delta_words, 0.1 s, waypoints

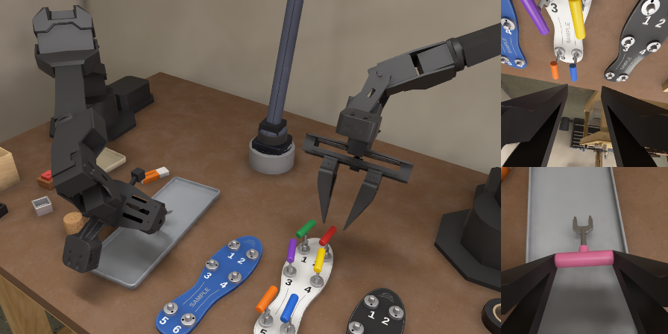R -168 517 606, 29 80 53, 88 -1 -48, 44. L 125 417 493, -31 77 -55, 90 6 -43, 28. Camera 564, 1 56 83, 100 -1 0

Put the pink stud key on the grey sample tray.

R down 9 tipaway 0 close 10 L left 1 tipaway 0
